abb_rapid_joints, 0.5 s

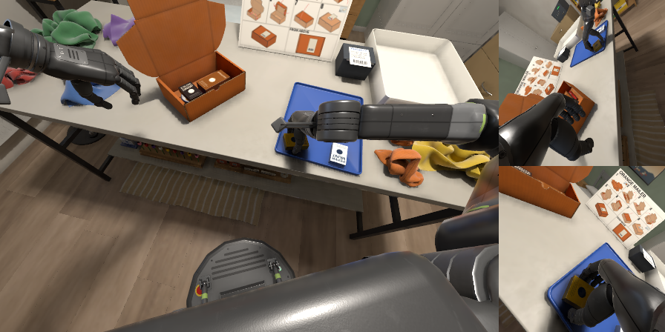R joints 95 65 -98 136 43 -80 88, 432 -238 804, 0 0 -100, 98 -17 0, 57, tips 15 11 125, 21 84 126, 4 82 126, -13 83 122, -27 84 109. L joints 90 54 -64 99 99 -72 -40, 537 195 932, 23 4 -97, -18 98 0, 42, tips 15 -18 124, 21 -75 125, 4 -75 125, -12 -75 121, -28 -77 109. Torso joints 183. Base. Camera 144 -17 1246, 46 -14 -88, -22 -97 4
T_ROB_R: MoveAbsJ [95.5,65.0,-98.4,135.9,42.9,-79.6,87.6], vmax, fine, tool0;
T_ROB_R: g_MoveTo 56.9;
T_ROB_R: Set_thumb [15.1,10.9,124.8];
T_ROB_R: Set_index [21.0,83.8,125.9];
T_ROB_R: Set_middle [4.1,81.9,125.6];
T_ROB_R: Set_ring [-12.9,83.0,121.6];
T_ROB_R: Set_little [-27.3,84.0,109.4];
T_ROB_L: MoveAbsJ [89.7,53.5,-63.8,99.1,99.1,-71.6,-40.2], vmax, fine, tool0;
T_ROB_L: g_MoveTo 42.0;
T_ROB_L: Set_thumb [15.0,-18.3,123.8];
T_ROB_L: Set_index [20.7,-75.3,125.2];
T_ROB_L: Set_middle [4.0,-75.3,125.0];
T_ROB_L: Set_ring [-12.2,-75.2,121.3];
T_ROB_L: Set_little [-27.5,-77.2,109.4];
Set_torso [182.9];
Set_base [0.0,0.0,0.0];

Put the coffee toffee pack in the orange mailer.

T_ROB_R: g_MoveTo 43.9;
T_ROB_R: Set_thumb [15.2,17.0,124.8];
T_ROB_R: Set_index [21.0,76.4,125.9];
T_ROB_R: Set_middle [4.1,71.8,125.6];
T_ROB_R: Set_ring [-12.9,73.7,121.6];
T_ROB_R: Set_little [-27.3,76.5,109.4];
T_ROB_L: Set_thumb [15.0,-18.1,123.8];
T_ROB_L: Set_index [20.6,-75.4,125.2];
T_ROB_L: Set_middle [4.0,-74.7,125.0];
T_ROB_L: Set_ring [-12.2,-75.3,121.3];
T_ROB_L: Set_little [-27.6,-77.3,109.4];
Set_base [0.2,-0.2,0.0];
